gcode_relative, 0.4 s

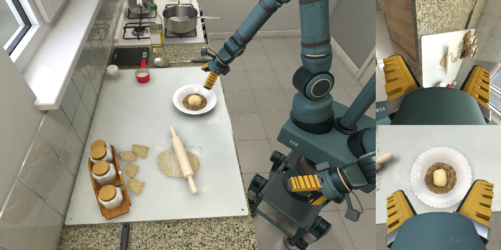R 219 -569 151, 40 -41 -82, -72 -70 0, 87. L 481 -13 202, 47 -53 -71, 47 -53 71, 87. Camera 900 -47 847, -47 -44 -76, -67 74 -1

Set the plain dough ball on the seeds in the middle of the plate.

M2
